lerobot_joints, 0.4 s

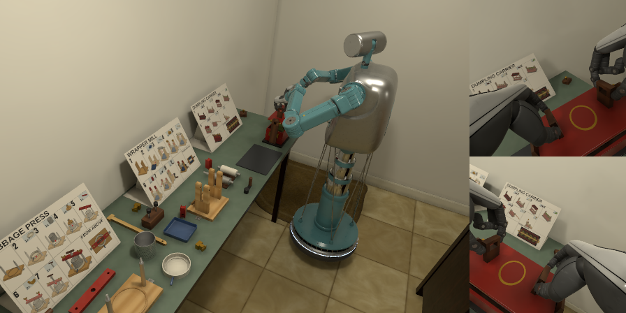R joints 52 42 -61 128 33 -80 80, 435 -99 217, 1 31 -95, 100 -2 0, 14, tips 16 27 125, 16 68 125, 6 44 63. L joints 54 31 -65 122 29 -84 80, 440 38 218, 0 -31 -95, -100 2 -1, 15, tips 15 -26 124, 15 -68 125, 6 -44 63. Torso joints 403. Base. Camera -106 1918 1175, 33 -76 -56, -89 -44 7
{"right_j1.pos": 51.8, "right_j2.pos": 42.3, "right_j3.pos": -61.4, "right_j4.pos": 128.1, "right_j5.pos": 32.6, "right_j6.pos": -80.5, "right_j7.pos": 79.9, "right_grip.pos": 15, "right_thumb_x.pos": 15.7, "right_thumb_y.pos": 26.6, "right_thumb_z.pos": 124.6, "right_index_x.pos": 15.6, "right_index_y.pos": 68.0, "right_index_z.pos": 125.4, "right_middle_x.pos": 6.3, "right_middle_y.pos": 44.0, "right_middle_z.pos": 63.0, "left_j1.pos": 54.4, "left_j2.pos": 30.8, "left_j3.pos": -64.6, "left_j4.pos": 122.4, "left_j5.pos": 29.5, "left_j6.pos": -84.2, "left_j7.pos": 80.2, "left_grip.pos": 15, "left_thumb_x.pos": 15.0, "left_thumb_y.pos": -26.4, "left_thumb_z.pos": 124.1, "left_index_x.pos": 15.1, "left_index_y.pos": -67.9, "left_index_z.pos": 124.9, "left_middle_x.pos": 6.3, "left_middle_y.pos": -44.3, "left_middle_z.pos": 63.0, "t1.pos": 402.9, "forward.pos": 0.0, "left.pos": 0.0, "turn_left.pos": 0.0}

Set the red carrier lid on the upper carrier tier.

{"right_j1.pos": 46.7, "right_j2.pos": 42.4, "right_j3.pos": -63.7, "right_j4.pos": 124.8, "right_j5.pos": 26.5, "right_j6.pos": -74.7, "right_j7.pos": 79.6, "right_grip.pos": 0, "right_thumb_x.pos": 16.8, "right_thumb_y.pos": 42.6, "right_thumb_z.pos": 120.5, "right_index_x.pos": 17.3, "right_index_y.pos": 53.0, "right_index_z.pos": 121.5, "right_middle_x.pos": 6.3, "right_middle_y.pos": 44.0, "right_middle_z.pos": 62.9, "left_j1.pos": 49.9, "left_j2.pos": 31.2, "left_j3.pos": -67.4, "left_j4.pos": 119.2, "left_j5.pos": 24.0, "left_j6.pos": -78.4, "left_j7.pos": 80.2, "left_grip.pos": 0, "left_thumb_x.pos": 16.3, "left_thumb_y.pos": -40.5, "left_thumb_z.pos": 120.4, "left_index_x.pos": 17.2, "left_index_y.pos": -52.9, "left_index_z.pos": 121.0, "left_middle_x.pos": 6.3, "left_middle_y.pos": -44.4, "left_middle_z.pos": 63.0, "t1.pos": 403.3, "forward.pos": 0.0, "left.pos": 0.0, "turn_left.pos": 0.0}
